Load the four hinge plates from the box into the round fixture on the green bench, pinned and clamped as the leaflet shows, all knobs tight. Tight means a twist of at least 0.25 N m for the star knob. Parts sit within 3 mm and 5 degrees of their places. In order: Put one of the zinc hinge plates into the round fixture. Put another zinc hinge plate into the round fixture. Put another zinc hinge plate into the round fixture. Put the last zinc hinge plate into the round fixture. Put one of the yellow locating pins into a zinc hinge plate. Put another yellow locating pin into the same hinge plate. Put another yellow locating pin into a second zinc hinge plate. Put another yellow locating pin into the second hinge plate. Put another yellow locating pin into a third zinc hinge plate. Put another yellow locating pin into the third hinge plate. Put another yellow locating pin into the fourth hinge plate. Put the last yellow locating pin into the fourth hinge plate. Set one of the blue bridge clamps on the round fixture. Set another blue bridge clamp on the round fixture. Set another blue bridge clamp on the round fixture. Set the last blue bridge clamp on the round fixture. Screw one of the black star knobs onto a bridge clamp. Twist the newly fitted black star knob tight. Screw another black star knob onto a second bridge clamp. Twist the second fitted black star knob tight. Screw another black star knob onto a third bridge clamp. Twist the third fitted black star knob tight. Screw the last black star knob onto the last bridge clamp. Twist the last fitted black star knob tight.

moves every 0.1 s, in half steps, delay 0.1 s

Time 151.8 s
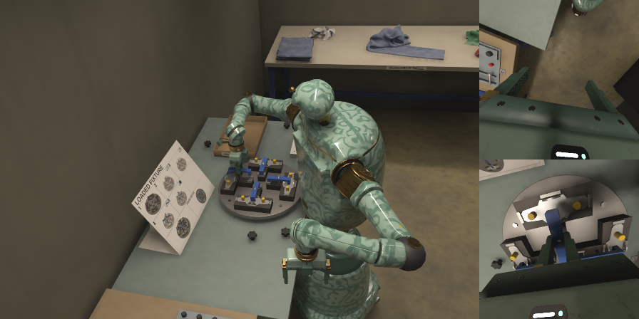C537 R470795616499600500524500597020e487748687 L525773447500600500600500493110e595737440

hold
R502500501
R500506500
R500512500
R500516500
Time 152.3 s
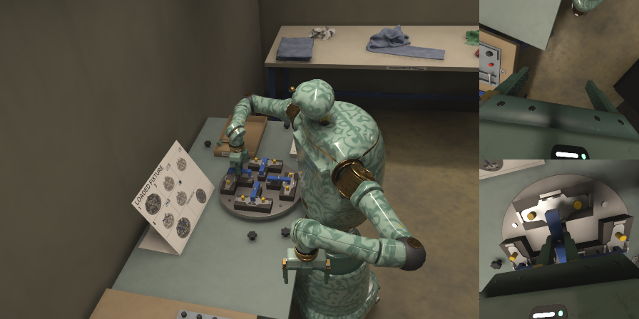C537 R470796616499600499524501597020e487748687 L525773447500600500600500493110e595737440

R502520501
R502522501
R500524500
R500516500
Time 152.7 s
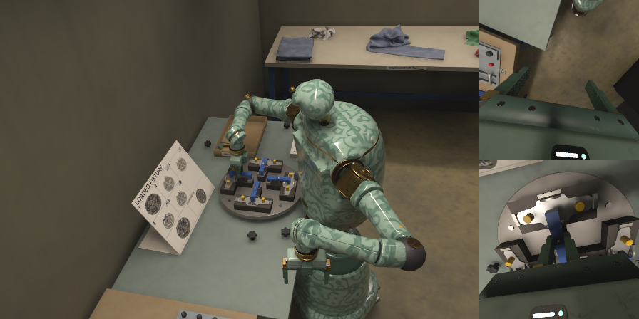C537 R470801616500600500524501597020e487750687 L525773447500600500600500493110e595737440

hold
hold
R502500501500500500516
hold
hold
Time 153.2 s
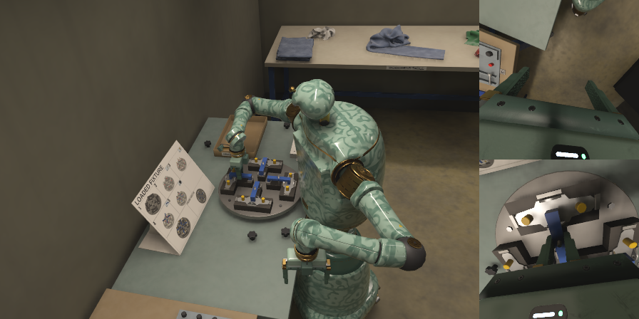C537 R470803616500600499524501597032e488751687 L525773447500600500600500493110e595737440

hold
R500486500
R500460500
R490450522500494500500
